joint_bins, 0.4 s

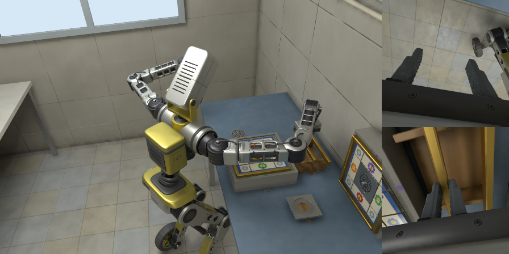R joints 94 49 -89 76 91 -95 -31, 526 -320 125, 0 0 -100, 85 -53 0, 13. L joints 106 84 -92 113 97 -102 -2, 353 397 162, 0 0 -100, -52 -85 0, 70. Torso joints 320. Base. Camera -584 -933 1161, 46 65 -61, 78 -62 -8

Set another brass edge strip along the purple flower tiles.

128 155 135 210 135 123 183 1 128 128 128 128 128 128 128 163 128 128 128 128
